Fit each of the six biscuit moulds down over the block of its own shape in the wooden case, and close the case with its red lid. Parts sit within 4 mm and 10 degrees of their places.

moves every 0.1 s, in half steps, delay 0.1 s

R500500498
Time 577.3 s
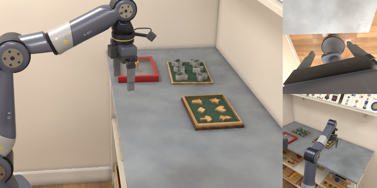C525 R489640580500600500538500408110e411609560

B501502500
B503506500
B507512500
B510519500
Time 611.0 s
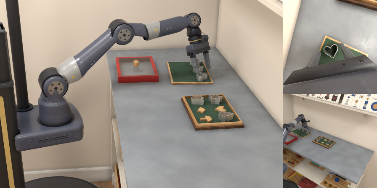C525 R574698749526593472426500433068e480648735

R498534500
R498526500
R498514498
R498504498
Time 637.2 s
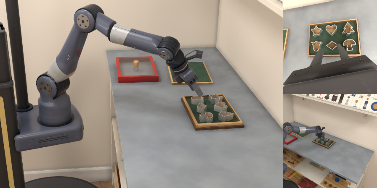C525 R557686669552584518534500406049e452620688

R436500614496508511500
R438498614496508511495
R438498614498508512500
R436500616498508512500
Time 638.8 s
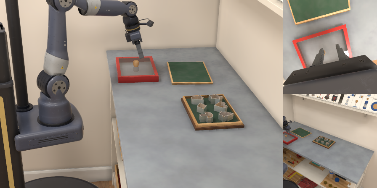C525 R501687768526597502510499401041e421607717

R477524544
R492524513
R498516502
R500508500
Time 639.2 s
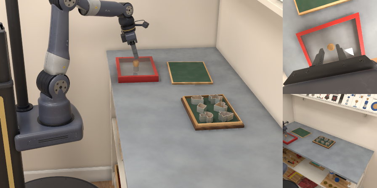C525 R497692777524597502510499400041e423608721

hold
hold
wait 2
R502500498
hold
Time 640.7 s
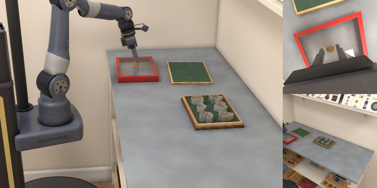C525 R497696777527596503510500400041e423608722

R500518498500500498478
R500508498
hold
R500500498
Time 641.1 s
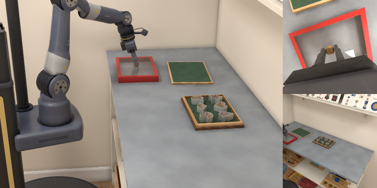C525 R497701776528596503510500400028e424609723

hold
hold
R500484498
R501464496
R513434480
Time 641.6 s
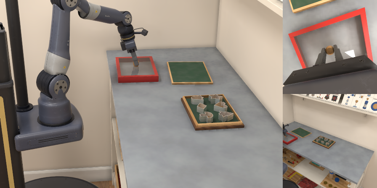C525 R497700776528596503510500400027e424609722

R527418457
R549434429
R565462404500500500500
R573484390
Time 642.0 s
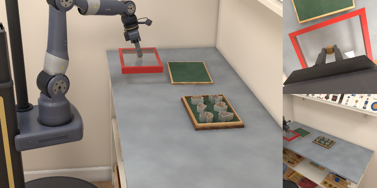C525 R503685768528596503510500401027e421607717

R574494388
R575498390
R574498388498498500500
R574498388
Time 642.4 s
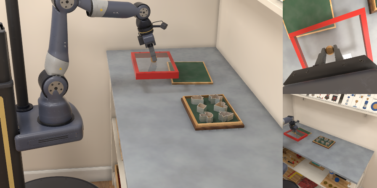C525 R520683744527596504510501401027e426608714

R575500390
R576500388500500498500
R575500390
R573498390
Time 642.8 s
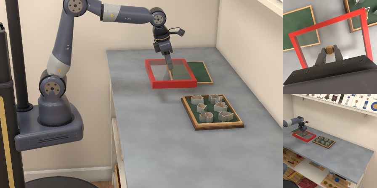C525 R537683720527596504512501401027e438611710

R574498388498498500500
R573498390
R573500392
R575500392500500498500
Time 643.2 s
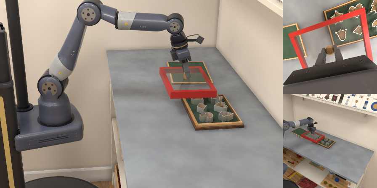C525 R554683696526596504513500401027e454619703

R573504392
R563516404
R552524422500500498500
R532530452
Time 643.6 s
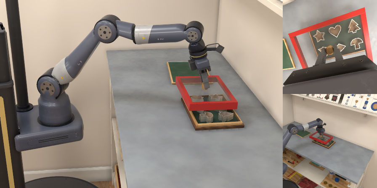C525 R570685674526596504514500401027e472634692

R513530480
R503520493
R498512498
R496506501
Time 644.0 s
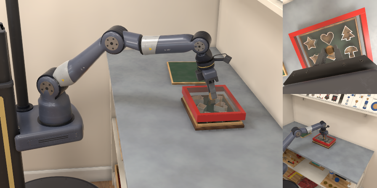C525 R575693667527596504514500401027e477641687

R496502503
hold
hold
R498496500
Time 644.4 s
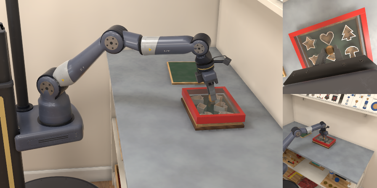C525 R574694667527596504514500401027e477641688

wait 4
R496496501
hold
hold
hold
R496504503500500498500
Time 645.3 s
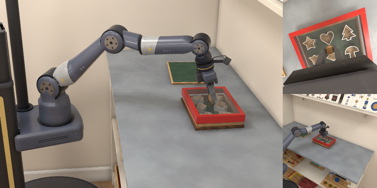C525 R574694667527596504514500401027e477641688

R497510505
R496512503500500498500
R496512501
R496512501
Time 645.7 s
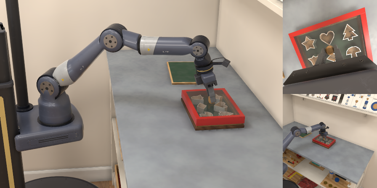C525 R574696667528596504514500401027e476639688

R498508500
hold
R498502500
hold
hold
R498498500
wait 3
R498498500500500500515
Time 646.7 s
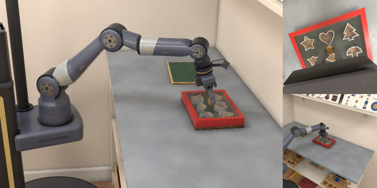C525 R574698668528596504513500401027e476639688

hold
hold
hold
R498494500
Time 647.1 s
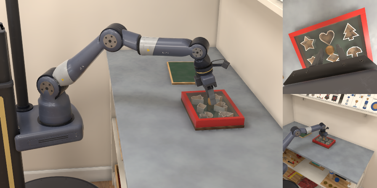C525 R574698668528596504513500401042e476639688

R498484500
R496466501
R494438501
R480416503
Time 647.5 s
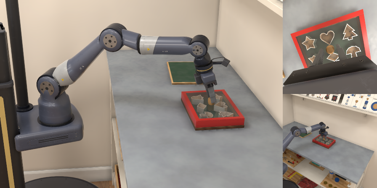C525 R574694668528596504514500401042e475639688

R449414511
R422426517
R406452520
R410472519
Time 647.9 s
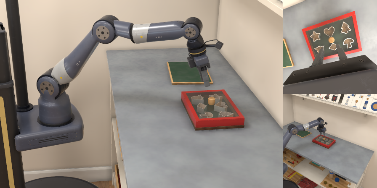C525 R564677670529596504514500401042e466629691

R435486513
R465492508
R484496503
R494498501
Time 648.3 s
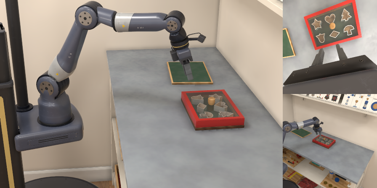C525 R550673672529596504513500401042e452618694

hold
hold
hold
hold
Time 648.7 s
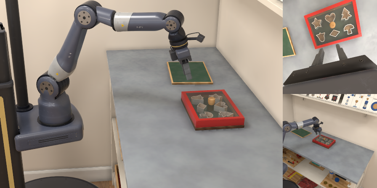C525 R549673672528596504514500401042e451618695

hold
hold
hold
hold
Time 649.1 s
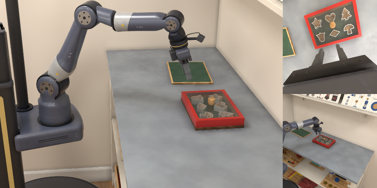C525 R549673672528596504514500401042e452618695

done
